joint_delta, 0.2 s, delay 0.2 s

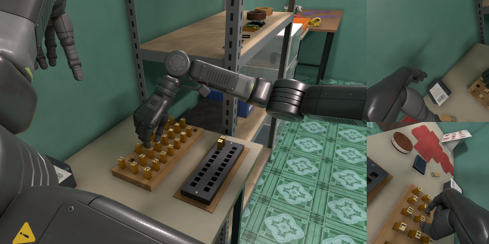R joints 79 12 -48 59 81 -83 -66, 626 -25 860, 20 3 -98, -14 99 0, 10, tips 15 29 124, 15 64 126, 7 44 74, -10 40 66, -21 39 59. L joints 115 27 -66 72 68 -98 40, 621 162 1132, 0 0 -100, -100 0 0, 96, tips 15 12 123, 21 -106 124, 4 -106 125, -13 -107 122, -28 -104 102. Torso joints 192. Base. Camera 139 345 1283, 60 -61 -51, -73 -68 -5

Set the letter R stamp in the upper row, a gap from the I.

R512474500441513489429501t500500500i500500500m500500500r500500499l500500500 B500500500
